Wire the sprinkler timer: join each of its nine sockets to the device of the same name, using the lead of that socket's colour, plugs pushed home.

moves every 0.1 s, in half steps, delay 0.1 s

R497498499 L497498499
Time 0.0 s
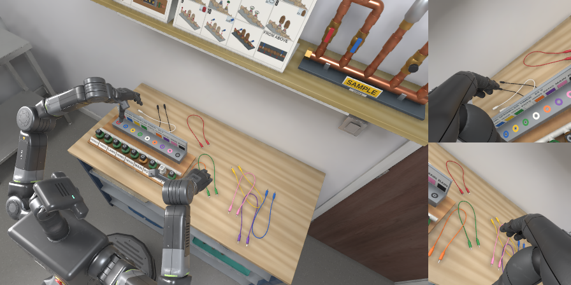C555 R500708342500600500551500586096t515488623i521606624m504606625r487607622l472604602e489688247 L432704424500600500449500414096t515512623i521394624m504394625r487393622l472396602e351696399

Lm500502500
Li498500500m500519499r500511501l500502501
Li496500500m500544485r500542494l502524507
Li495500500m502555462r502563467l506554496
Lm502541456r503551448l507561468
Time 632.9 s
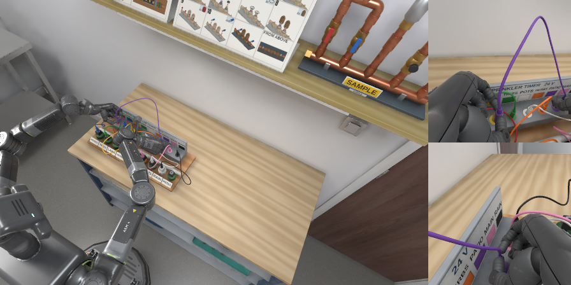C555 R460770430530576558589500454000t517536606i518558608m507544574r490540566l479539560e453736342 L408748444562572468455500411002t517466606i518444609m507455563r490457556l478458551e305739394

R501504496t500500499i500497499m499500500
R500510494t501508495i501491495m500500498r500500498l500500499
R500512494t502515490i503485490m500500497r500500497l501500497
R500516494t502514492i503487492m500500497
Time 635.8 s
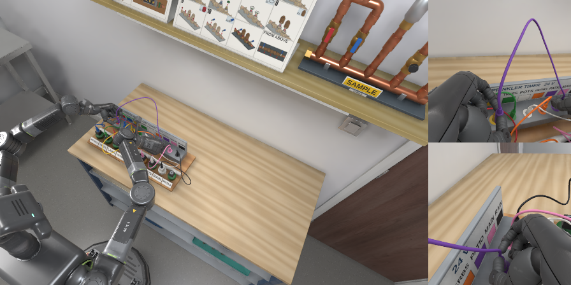C555 R460771430530576558589500454000t518536607i518557608m507544574r490540566l479539560e453737342 L408748444562572468455500411002t518466606i518444608m507455563r490457556l478458551e305739394

R501502496t501507495i502491495m500500498r500501498l500501498
R501506496t502515490i503485490m500500497r500500497l500500497
R500510494t501513493i502488493m500500497
R500514494t501512494m500500497r500500497l501500497
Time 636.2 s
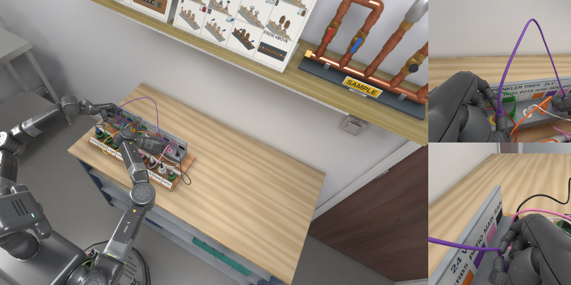C555 R460771430530575559589500454000t518537605i520556607m507544572r490540564l479539557e453737342 L408748443562572468455500411002t518466606i518444608m507455563r490457556l478458551e305739394

Rt500511494i501489494m500500497r500500497
Rt500510495i499491495m500500497l501501498
Rt500509496m500500497r500500497l500500498
Rt499508496i501492496m500500497l500500498
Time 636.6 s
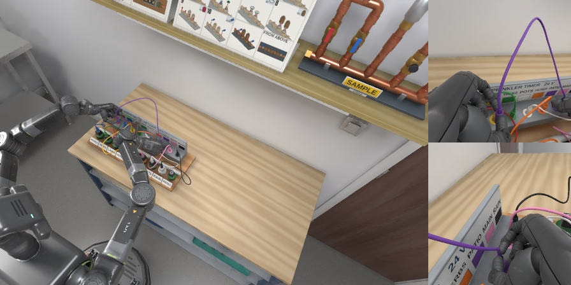C555 R460772430530575559589500454000t519536606i519555607m507544568r491540561l480540555e453738342 L408748443562572468455500411002t518466606i518444608m507455563r490457556l478458551e305739394

Ri501493497m500500497r499500497l500500498
Rt499507497m500500497r499501498l500501498
R501510497t499506497i501494497 Lt500488494
R501514497m500501498r500501499l500501499e496500501
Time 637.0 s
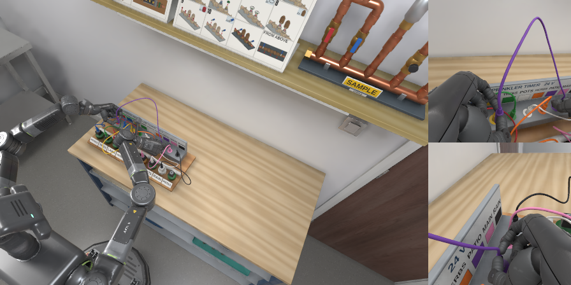C555 R460772430530575559589500454000t520536606i519555607m507544564r490540558l479540552e453738342 L408748443562572468455500411002t518466606i518444608m507455563r490457556l478458551e305739395

R501518497r500501499l500501499
R501522497t499508497
R501522497t499509496i501493497r500502499
R501524497t499510496i501492497
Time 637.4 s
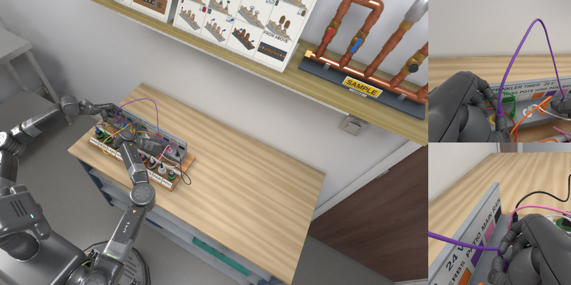C555 R460773430530575559589500454000t520536605i519555606m507545563r490541557l478541551e453738342 L408748443562572468455500411002t518466606i518444608m507455563r490457556l478458551e305739395

R501526497t499511495i502490496
Rt499512494i502489495
hold
hold
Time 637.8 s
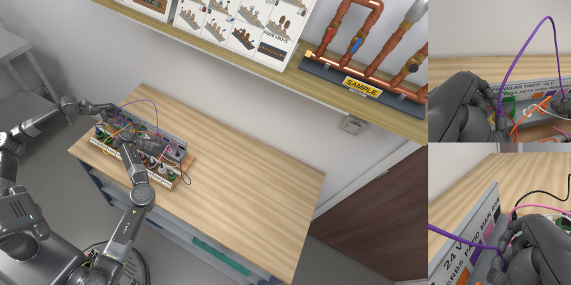C555 R460773429530575559589500454000t521536605i521555606m507545563r490543556l478541551e454738341 L408748443562572468455500411002t518466606i518444608m507455563r490457556l478458551e305739395

Rt498513494i500489495
hold
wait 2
Re496488501
Re493474504
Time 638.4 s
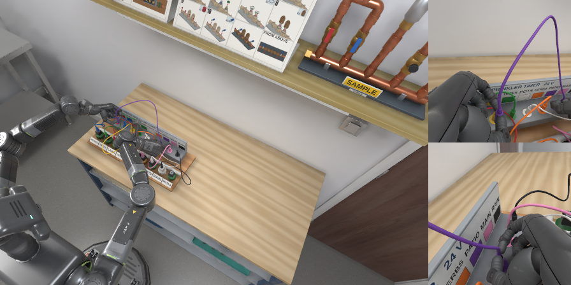C555 R460773429530575559589500454000t521536605i521555606m507545563r490543556l478541551e454738341 L408748443562572468455500411002t518466606i518444608m507455563r490457556l478458551e305739395

Re492470503
Re489472504
Re485472505
Re482472504
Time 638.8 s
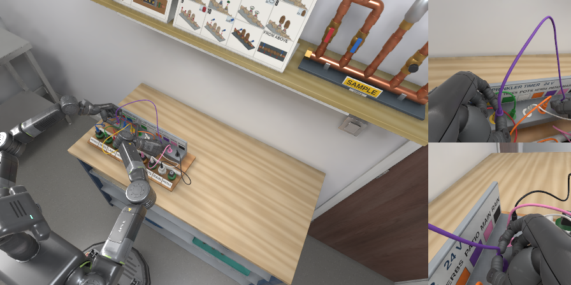C555 R460773429530575559589500454000t521536605i521555606m507545563r490543556l478541551e453730342 L408748443562572468455500411002t518466606i518444608m507455563r490457556l478458551e305739395

Re482480504
hold
hold
hold
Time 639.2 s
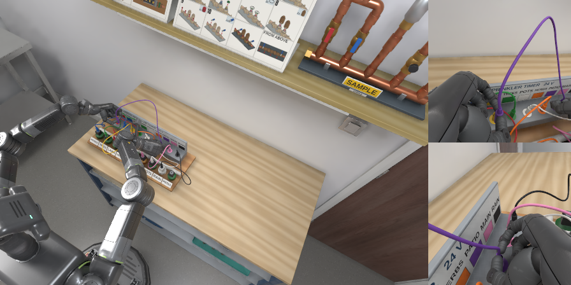C555 R460773429530575559589500454000t521536605i521555606m507545563r490543556l478541551e451724342 L407748443562572468455500411002t518466606i518444608m507455563r490457556l478458551e305739395

R503500501500500500500
hold
hold
hold
R501496496
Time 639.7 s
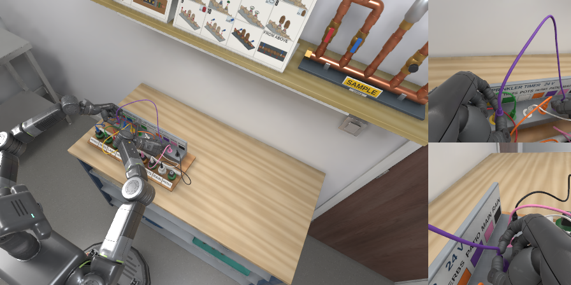C555 R460773430531575559589500454000t520536606i520555607m507545563r490543556l478541551e451724342 L408748444562572468455500411002t518466606i518444608m507455563r490457556l478458551e305739395

hold
R501498497t499513493i501488493
Ri501487492
Rt501514493
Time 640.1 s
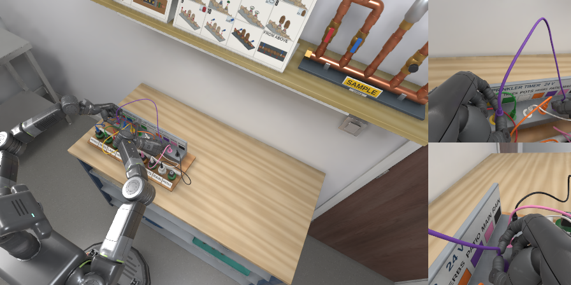C555 R460772430531575559589500454000t518537606i520555608m507545563r490543556l478541551e451723342 L408748444562572468455500411002t518466606i518444608m507455563r490457556l478458551e305739395

hold
R501498497
hold
hold
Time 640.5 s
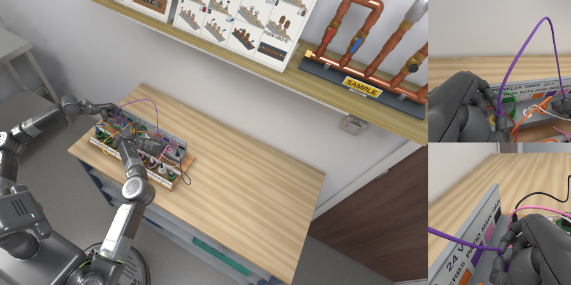C555 R460772430531575559589500454000t518537606i519555608m507545563r490543556l478541551e451723342 L408748443562572468455500411002t518466606i518444608m507455563r490457556l478458551e305739394

hold
hold
R501516497t501513493i502488492
R501530496498500501500t500504498i500496496m500499504r500499503l501499503 L503500497
R498532494t500495500i499507499m500498508r500499504l501498507e499530503
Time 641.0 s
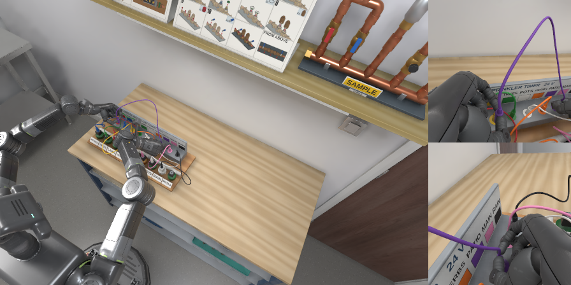C555 R460773430531574560589500454000t518537606i519556608m507545563r490543556l478541551e451723342 L408748443562572468455500411002t518466606i518444608m507455563r490457556l478458551e305739394

R497526492t498490501i498511500m500500507r500498506l500499505e504526501
R496518487t496488502i498513503m500500504l500499503e510516499 L503500501
R491504478t493487504m500500502r500500502l500500502e516506497
R486478469t495493502i500502500m499500504r500500502e523502494
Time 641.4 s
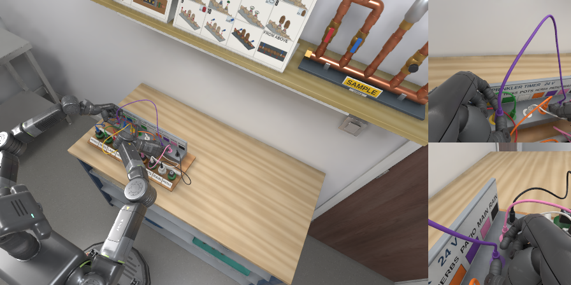C555 R459776428530576558589500454012t519528606i517567608m507544571r490540562l478539557e453726342 L408749444562572468455500411002t518466606i518444608m507455563r490457556l478458551e305739395

R481452460500500500500t499500500r500500502l500500502e530498490
R478426453e530492488
R480414452500498500500t501502499m500500501r500500502e524480490 L499492485502498499500
R492404463502494499500 L507494483502496499500
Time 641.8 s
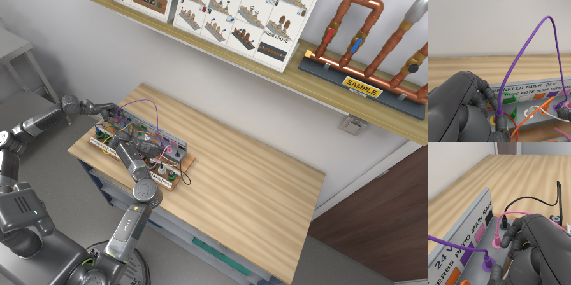C555 R456766423530576558589500455015t517526607i517568608m506544574r490540564l479539559e459726340 L408748444562572468455500411002t518466606i518444608m507455563r490457556l478458551e304739394

R508420472502488499500l500500501 L519500481500492500500
R525442473500480500500t500501500 L537498473500486500500
R539462464500474500500 L551496458501482502500
R549476450502468499500 L564492439501476502500
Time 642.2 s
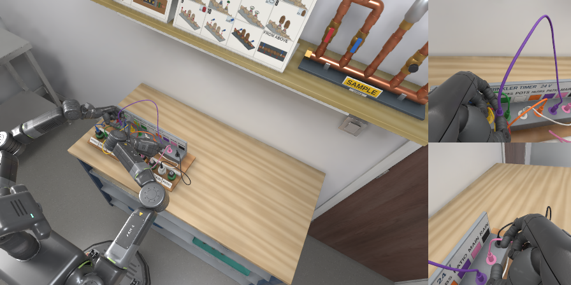C555 R458752416523576561594500465014t517526606i517568608m506543574r490541566l479539560e467719335 L413748439565572474462500408002t518466606i518444608m507455563r490457556l478458551e305738394

R554488440503462501500e604488419 L569488429501472502500
R555496436501460502500 L574488425500470500500
R555496438501460502500 L573488427502470499500
R554498440500460500500 L573490427500470500500e585486516
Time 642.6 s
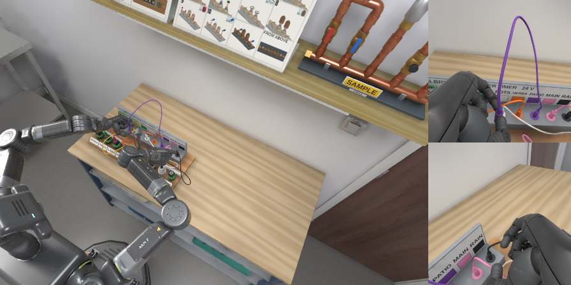C555 R468749405506575566600500490014t517527606i517568608m506543574r490541566l479539560e488716319 L427746426568572487480501402002t518466606i518444608m507455563r490457556l478458551e313736397

R556498439500460500500 L574488429500470500500e597480512
R556496439503460501500 L573490427501470502500e610478508
R556496439503462501500 L571490428503470501500e618480499
R555496438501460502500 L573490427501470502500e625478490
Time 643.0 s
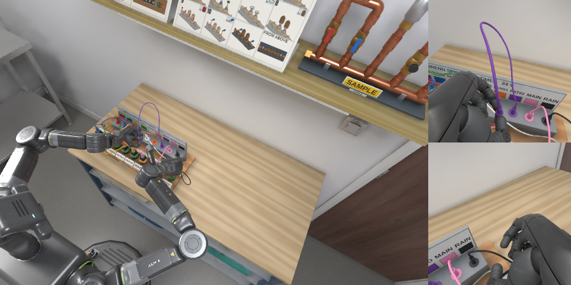C555 R479749393487574566598501519014t517527606i517568608m506543574r490541566l479539560e504719295 L442745412568573502502501400002t518466606i518444608m507455563r490457556l478458551e332733400

R553494438501460502500 L573488427500470500500e630478478
R554498440501460502500 L571492428500470500500e632474465
R554496440502460499500 L571492428500470500500
R554494440502460499500 L568492431501470502500
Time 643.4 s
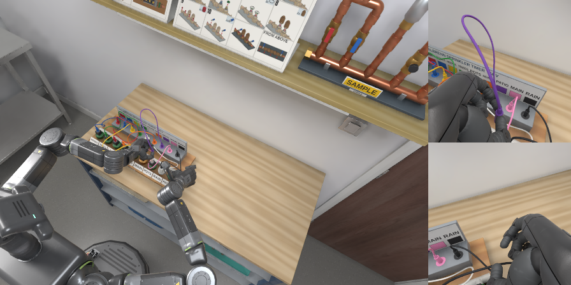C555 R490749380468574560589502546014t517527606i517568608m506543574r490541566l479539560e511724270 L457743397566573517523502403002t518466606i518444608m507455563r490457556l478458551e358728395

R552496441501460502500 L565498434501472502500e612474438
R551496443501460502500 L554506446502478499500e586466442
R549496446502460499500 L540518462502482499500e560472453
R544494450502464499500 L522536478500490500500e538486468
